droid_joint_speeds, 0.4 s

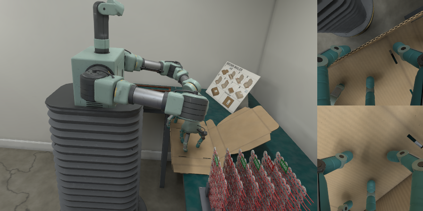R joints 88 18 -108 102 -122 85 57, 455 -41 17, 1 0 -100, -100 -6 -1, 71, tips 0 -43 145, 36 21 145, -39 25 146. L joints 78 28 -90 107 -127 114 130, 395 107 40, -25 6 -97, 3 100 5, 85, tips 0 53 147, 38 -26 147, -46 -26 146. Torso joints 339. Base. Camera 267 -1028 661, 2 91 -41, 100 1 7

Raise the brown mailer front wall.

[0.00, 0.00, 0.00, 0.00, 0.00, 0.00, 0.00, 0.48, 0.000, 0.000, 0.000, 0.000, 0.000, 0.000, 0.003, -0.006, -0.001, -0.02, 0.01, 0.01, -0.02, 0.04, 0.01, -0.01, 0.38, 0.000, 0.000, 0.000, 0.013, 0.000, -0.003, 0.000, 0.000, 0.000, 0.000, 0.000, 0.000, 0.000]
